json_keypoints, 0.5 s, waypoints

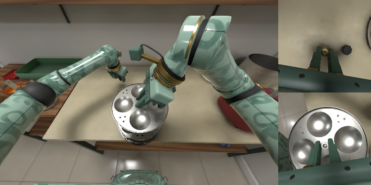R 371 2 216, 3 48 -88, 100 -5 1, 17. L 650 117 61, 28 -14 -95, -43 -90 1, 16. Base. Camera 197 1 469, 64 1 -77, 1 -100 0
{"right": {"points": [366.7, -55.4, 321.8, 351.9, 2.6, 216.2, 389.3, 0.6, 216.5]}, "left": {"points": [616.6, 133.8, 175.4, 641.9, 100.8, 61.4, 657.5, 133.2, 61.1]}, "base": [0.0, 0.0, 0.000]}

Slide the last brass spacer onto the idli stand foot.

{"right": {"points": [366.0, -54.9, 315.7, 359.8, 2.8, 210.2, 380.0, 1.7, 210.4]}, "left": {"points": [616.6, 133.7, 175.3, 645.4, 107.9, 61.3, 654.1, 125.9, 61.1]}, "base": [0.0, 0.1, 0.000]}
